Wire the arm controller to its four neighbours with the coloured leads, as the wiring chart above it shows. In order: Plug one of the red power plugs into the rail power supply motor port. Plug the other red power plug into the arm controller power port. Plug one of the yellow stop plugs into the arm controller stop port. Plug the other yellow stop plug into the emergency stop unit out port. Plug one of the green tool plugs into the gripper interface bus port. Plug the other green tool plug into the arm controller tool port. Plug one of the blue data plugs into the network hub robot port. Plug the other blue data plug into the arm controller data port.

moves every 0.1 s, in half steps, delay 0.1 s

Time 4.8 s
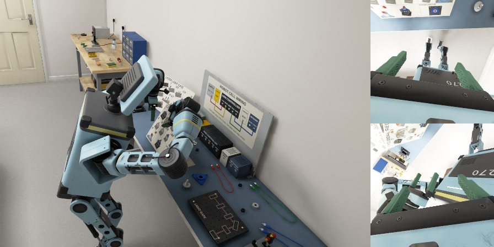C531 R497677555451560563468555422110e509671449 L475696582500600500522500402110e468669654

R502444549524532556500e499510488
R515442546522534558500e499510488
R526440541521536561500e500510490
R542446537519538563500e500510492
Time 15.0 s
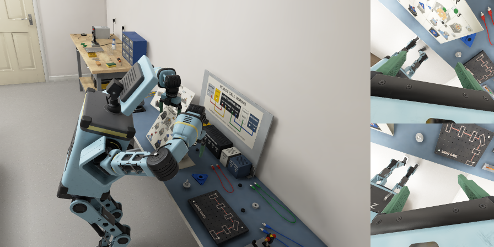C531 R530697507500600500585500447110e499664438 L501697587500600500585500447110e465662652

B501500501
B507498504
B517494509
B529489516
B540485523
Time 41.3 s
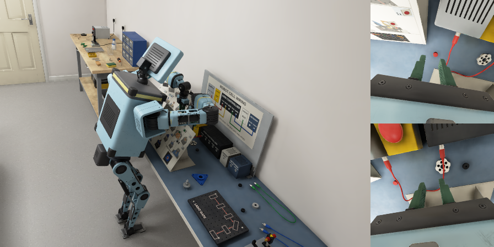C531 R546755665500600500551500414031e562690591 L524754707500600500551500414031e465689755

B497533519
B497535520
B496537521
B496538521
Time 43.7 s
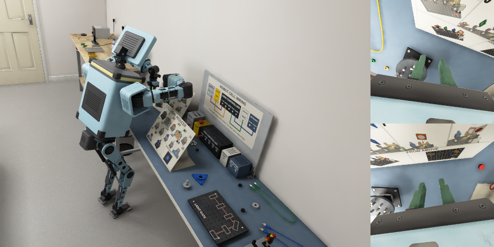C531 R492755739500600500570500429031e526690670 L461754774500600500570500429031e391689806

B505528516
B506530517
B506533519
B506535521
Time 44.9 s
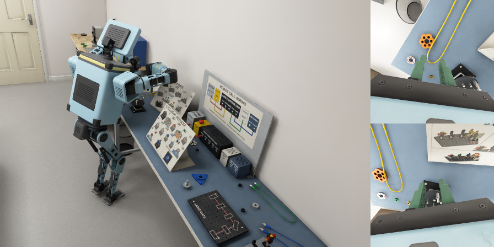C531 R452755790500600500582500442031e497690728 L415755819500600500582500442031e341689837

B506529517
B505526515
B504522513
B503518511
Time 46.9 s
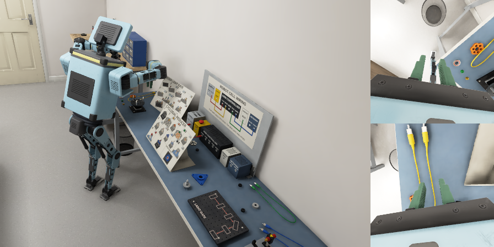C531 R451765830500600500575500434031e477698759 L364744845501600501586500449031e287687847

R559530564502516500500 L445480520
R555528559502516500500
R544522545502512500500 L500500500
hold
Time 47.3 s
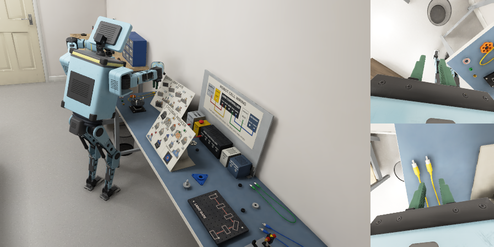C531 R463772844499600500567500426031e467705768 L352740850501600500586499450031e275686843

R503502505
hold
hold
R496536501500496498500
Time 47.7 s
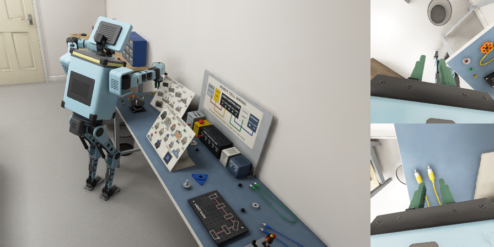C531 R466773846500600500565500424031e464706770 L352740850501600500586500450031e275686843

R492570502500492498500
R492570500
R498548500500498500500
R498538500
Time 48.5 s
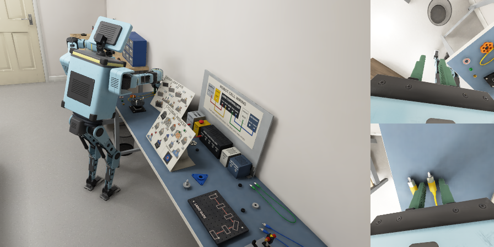C531 R464791847500600500568500427030e458717772 L352740850500600500586500450031e276686843

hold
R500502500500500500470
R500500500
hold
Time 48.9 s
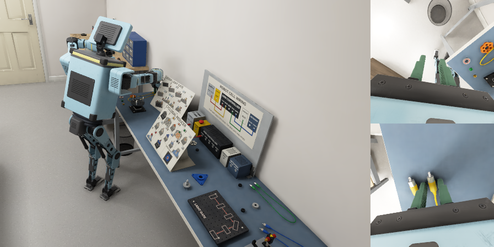C531 R464791847500600500568500427018e458717772 L352740850500600500586500450031e276686843

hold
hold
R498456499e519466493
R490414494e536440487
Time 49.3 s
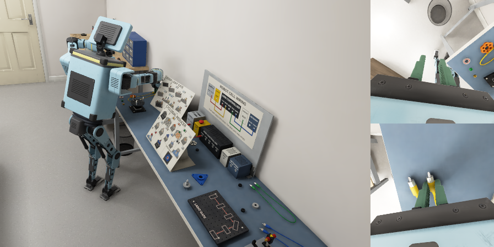C531 R464790847500600500568500427014e459717772 L352740850500600500586500450031e276686843

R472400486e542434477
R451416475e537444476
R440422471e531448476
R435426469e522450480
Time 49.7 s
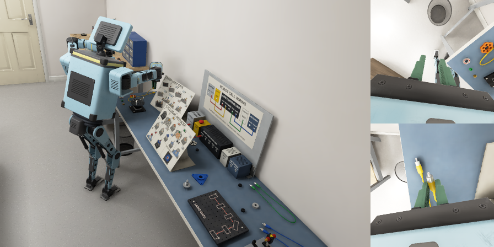C531 R457770843501600500568500427014e467704768 L352740850500600500586500450031e275686843

R430426468
R430424468
R430424468499500502500
R432424467
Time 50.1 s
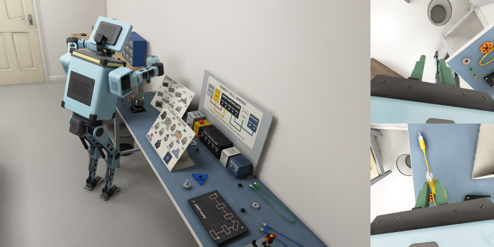C531 R443754836501600500568500427014e471694764 L352740850500600500586500450031e275686843

R432424467e496452493
R435430469e491452496
R458456479
R486486493
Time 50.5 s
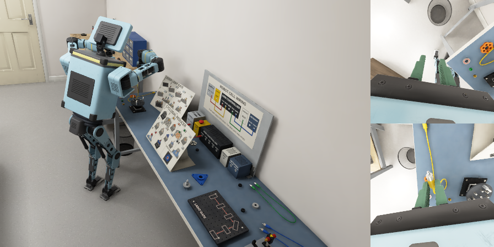C531 R429739829501600500568500427014e470684763 L352740850501600500586500450031e276686843

hold
R500500502
hold
hold
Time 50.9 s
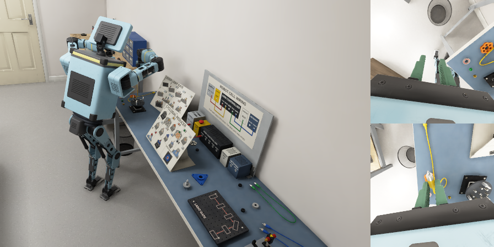C531 R429739829500600499568500427014e470683763 L353740850500600500586500450031e276686843

hold
R500500500
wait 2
B500499499
B502496489
B506489472
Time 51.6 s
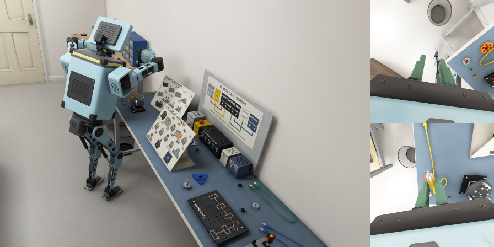C531 R429739828500600500568500427014e470683763 L353740850501600500586500450031e276686843

B509482455
R508502500500500502500 B511478445
B512478443
B510481450
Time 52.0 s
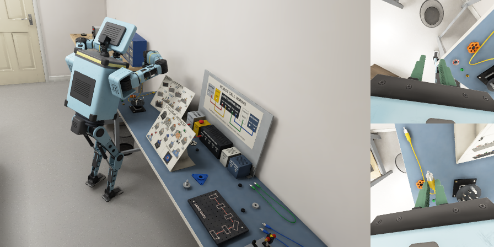C531 R448739819500600500559500419014e480683749 L375740849500600500580499440031e297686851

B507487465
L494500501500500500500 B503494485
L494500501
hold
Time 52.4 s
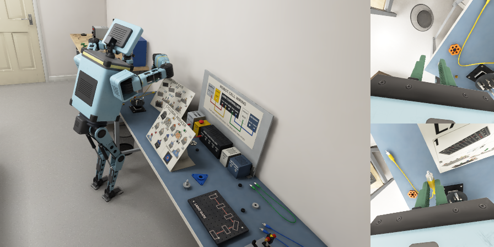C531 R465739807499600500550500413014e489683734 L395740845500600500573500431031e319686856

hold
hold
hold
L542520504
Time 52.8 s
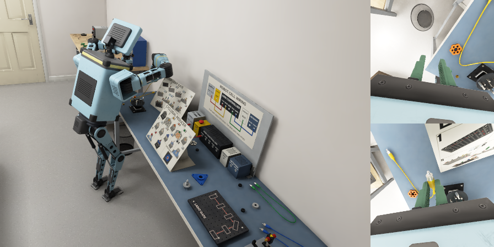C531 R463739808500600500550500414014e489683735 L394740845500600500573500432031e318686856

R500500502 L582542509500502500500
R503502503 L601554510500504502500
L604552512502504500500
R500500500 L601550510
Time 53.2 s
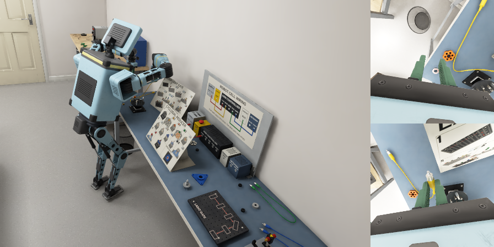C531 R464739808500600500550500413014e489683735 L408747847499600499572500431031e332688857

L599550509502504500500e597516485
L601552510
L602550512
L602552512500504498500
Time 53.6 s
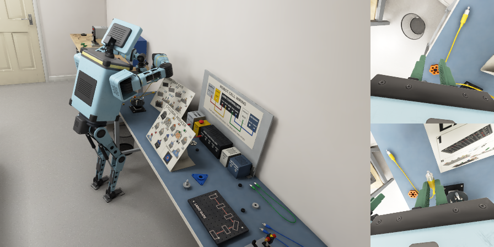C531 R464738808500600500550500414014e489683735 L430758849499600500570500429031e354693854

L599548511
L595546508501504498500
L591542509
L565530507502502500500
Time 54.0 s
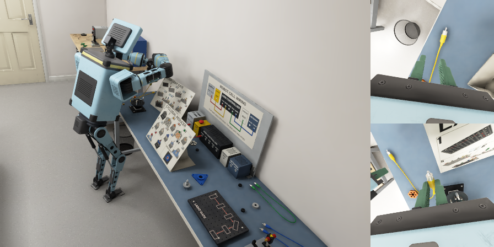C531 R464739808500600500550500413014e489683735 L451768851500600499569500427031e375701845

L530514503
hold
hold
L500500500
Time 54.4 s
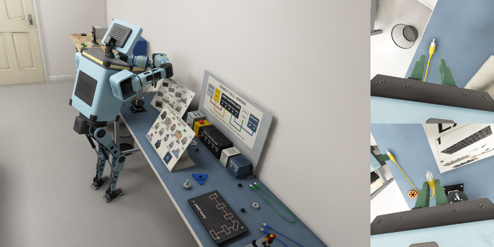C531 R464739808500600500550500413014e489683735 L459772852500600500568500427031e384705838

hold
hold
R500502500
hold
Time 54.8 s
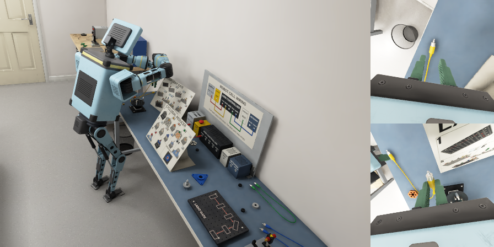C531 R464739808500600500550500413014e489683735 L459772852500600500568500427031e384705838

hold
L500506500
L502538501
L503570503500498500500
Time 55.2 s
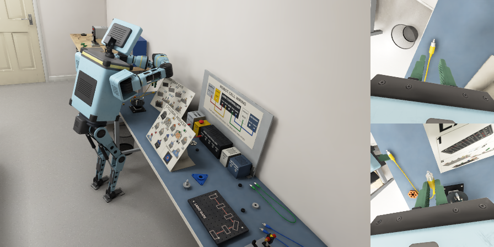C531 R464739808500600500550500414014e489683735 L459773852500600500568500427031e384705838

L502570501
L500552502
L500542500
R500500500 L500538500
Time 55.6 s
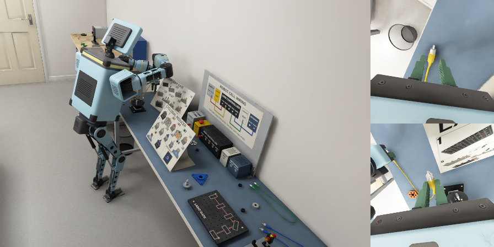C531 R464739808500600500550500413014e489683735 L459786853500600500569500428031e387713835

L500522502
hold
hold
L499502502500500500470
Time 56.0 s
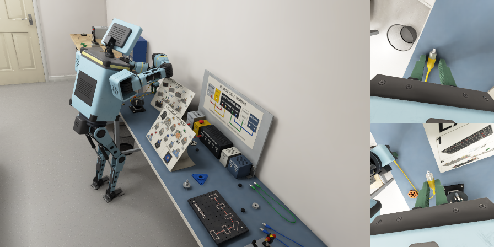C531 R464739808500600500550500413014e489683735 L459791853500600500569500428031e388716833

L497502503
hold
hold
hold
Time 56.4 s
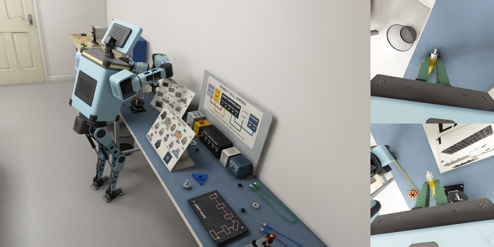C531 R464739808500600500550500413014e489683735 L459791853500600500569500427014e387716834

L499458502
R501498498 L496416501
R504488491500496500500 L491394496
R508482482500494500500 L478406487500498500500
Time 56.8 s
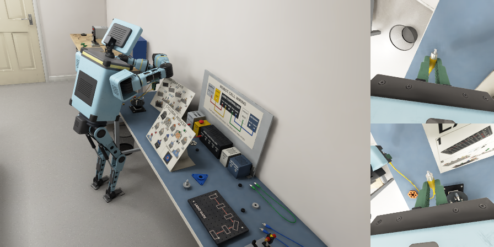C531 R464739808500600500550500414014e489683735 L459779853500600500569500427014e385710837

R512476474500492500500 L466408479
R513472470500490500500 L457412474498498500500
R514468466500490500500 L450416471e448440531
R516466463500490500500 L449416469499498502500
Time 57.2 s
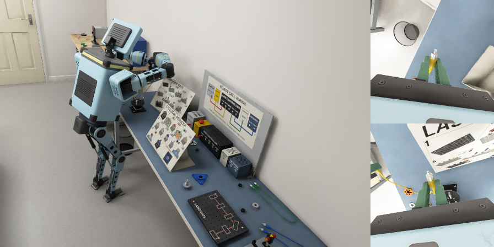C531 R467733802500600500556500417014e492681730 L451760848501600500570500428014e375698845

R516466463500488500500 L449416469499496502500
R516466463498488500500 L449416469
R518466463498488500500 L449414469498498500500
R518466463500488500500 L449416469500498500500
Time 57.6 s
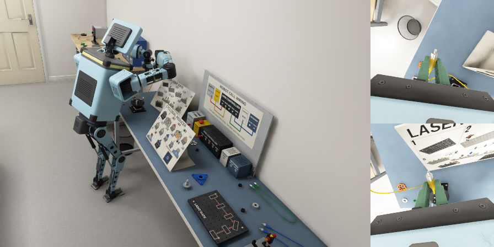C531 R470726794500600500563500422014e495679722 L440741842500600500571500429014e364687849

R516466463500488500500 L449416469500498500500
R516464463500488500500 L449414469498496500500
R516464463500488500500e506482464 L452416471e461456499
R516468465500490500500 L454420472e464458496
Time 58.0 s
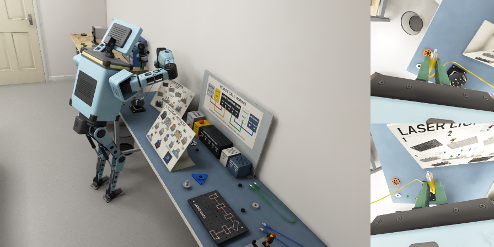C531 R474718786500600501570501429014e497676714 L429723835500600500572500431014e355678851

R509482477498494500500 L471448480e478470495
R502494493 Le494494499
L500500502
hold
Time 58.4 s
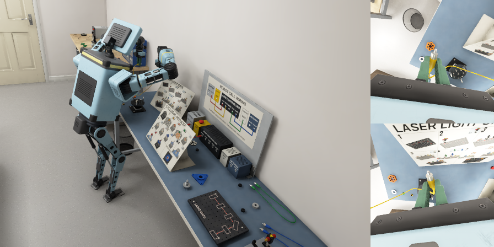C531 R476715782500600500573500431014e498674709 L423715832500600500572500431014e350671850

hold
hold
L500500498
R500500500
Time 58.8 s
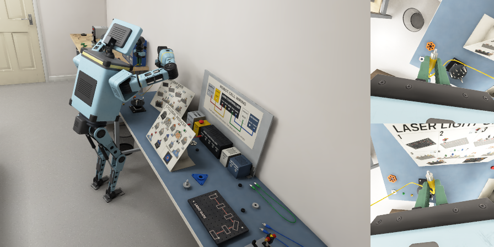C531 R475715782500600500573500431014e498674710 L423715832500600500572500431014e350672851

L500500500
hold
hold
hold
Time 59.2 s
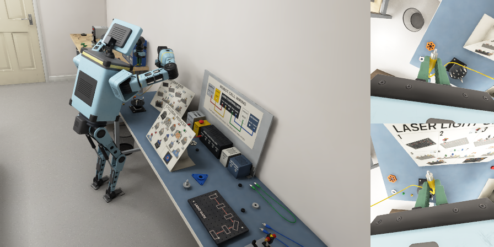C531 R475715782500600500573500431014e498674710 L423715832500600500572500431014e350672851

hold
hold
hold
hold
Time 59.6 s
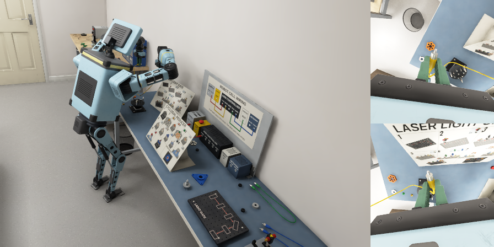C531 R476715782500600500573500431014e498674710 L423715832500600500572500431014e350672851

B500499500
B500496499
B499494498
R501500498 B499491497
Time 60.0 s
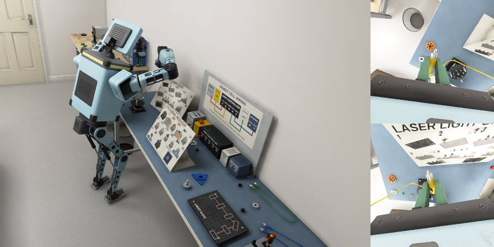C531 R476715782500600500572500431014e498674709 L424715832500600500572500431014e350672850

B500488496
B500486495
B499484495
B499482494
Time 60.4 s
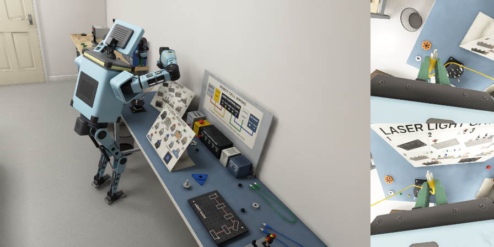C531 R481715776500600500572500430014e502674704 L429715827500600500571500430014e355672847

B499480493
B499478492
B499475492
B499473492
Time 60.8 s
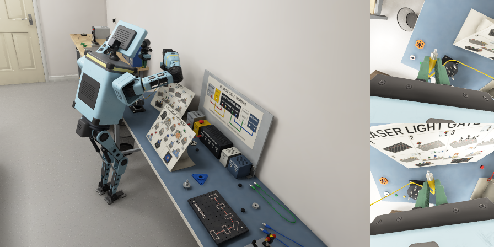C531 R488715767500600500570500429014e507674695 L438715819500600500570500428014e363672841

B499471491
B499470490
B499469489
R500500500 B498467489
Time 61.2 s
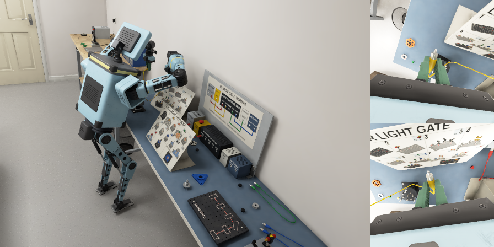C531 R498715755500600500568500427014e515674683 L449715808500600500568500426014e375672832

B498465489
B498464488
B498464488
B498463487
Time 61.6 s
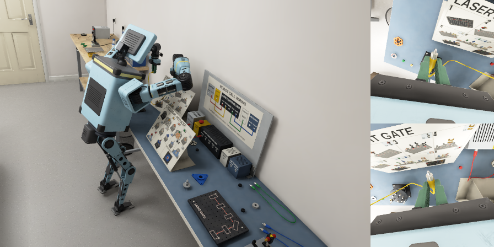C531 R509715739500600500565500424014e523674667 L462715794500600500565500424014e389672821

B499461487
B499460487
B498460487
B498459486
